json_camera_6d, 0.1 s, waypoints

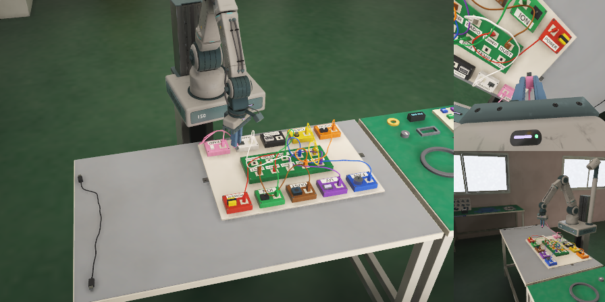R 33 -34 1729, -3 78 63, -56 51 -65, 16. Base. Camera 1241, 0 -79 -62
{"arm": {"position": [0.033, -0.034, 1.729], "rotation": [0.826, 0.374, -0.423, -0.564, 0.509, -0.651], "gripper": 0.016}, "base": [0.000, 0.000, 0.000]}

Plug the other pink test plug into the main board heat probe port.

{"arm": {"position": [0.051, -0.040, 1.739], "rotation": [0.864, 0.380, -0.330, -0.497, 0.533, -0.685], "gripper": 0.000}, "base": [0.001, 0.000, 0.000]}
